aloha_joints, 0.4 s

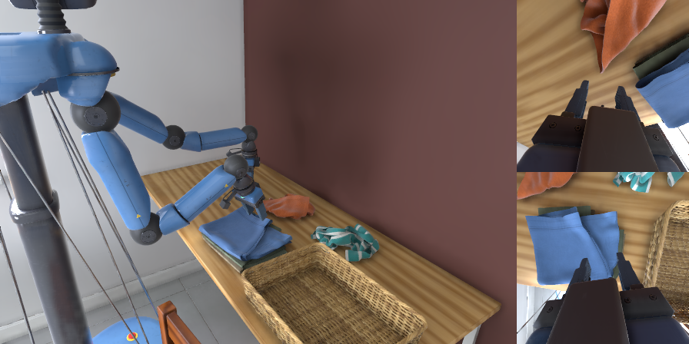R joints 6 6 118 11 -102 -22, 526 -223 192, 39 15 -91, 34 -94 0, 50. L joints -8 47 46 0 -93 -27, 684 131 135, 0 0 -100, -57 -82 0, 51. Torso joints 716. Base. Camera 12 -1162 805, 45 80 -39, 87 -49 0
[-0.139, 0.823, 0.797, -0.001, -1.622, -0.467, 0.54, 0.111, 0.113, 2.066, 0.194, -1.781, -0.381, 0.53, 0.716, 0.000, 0.000, 0.000]

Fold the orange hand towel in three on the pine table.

[-0.139, 0.822, 0.815, -0.001, -1.640, -0.467, 0.54, 0.111, 0.122, 2.075, 0.195, -1.799, -0.377, 0.53, 0.672, 0.000, 0.000, 0.000]
